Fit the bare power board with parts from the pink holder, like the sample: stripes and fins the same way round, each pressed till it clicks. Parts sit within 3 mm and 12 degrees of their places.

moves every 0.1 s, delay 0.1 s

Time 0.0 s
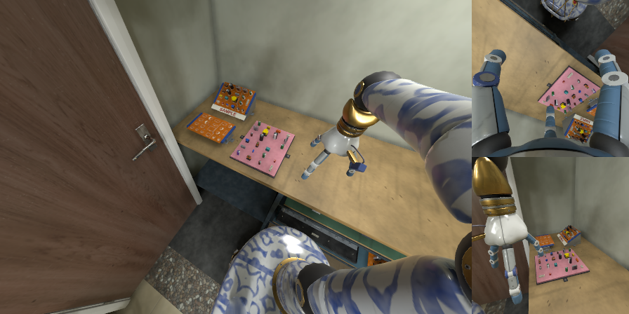C554 R574605322500600501409499542142t500418647i571541647m429541647e554525244

hold
R502499500500502500500t500506500i495497500m505497500
R505499501500505500500t500512500i490494500m510494500
R512498503500510500500t500511500i490494500m510494500
R519496504500517500500t500509499i491495499m509495499
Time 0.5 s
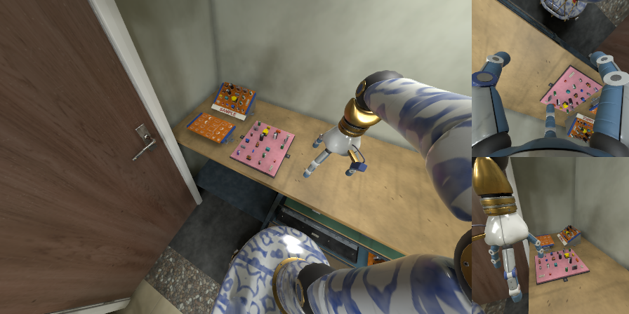C554 R576604323500600501413499549127t500429647i562535647m438536647e554525245

R527495504500525500500t500506500i491495500m509495500
R534494503500532500500t500505500i490495500m510495500
R539494500499535500500t500506500i490494500m510494500
R539495496499536500500t500507500i490494500m510494500
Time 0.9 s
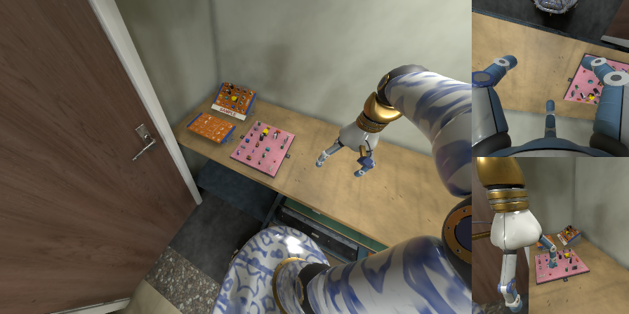C554 R590602324499600500441499581105t500436647i551529647m449529647e556526250

R533497493500531499500t500508500i490494500m510494500
R525498492500524499500t500508500i490494500m510494500
R515499493500516499500t500508500i490494500m510494500
R509499496500510500500t500508500i490494500m510494500
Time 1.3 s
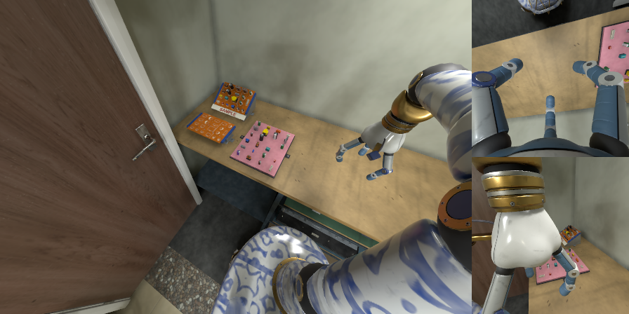C554 R600601321500600500472500596083t500445647i540523647m460523647e558526252

R504499498500505500500t500509500i489494500m511494500
Rt500510500i489494500m511494500
Rt500512500i489494500m511494500
Rt500512500i495497500m505497500
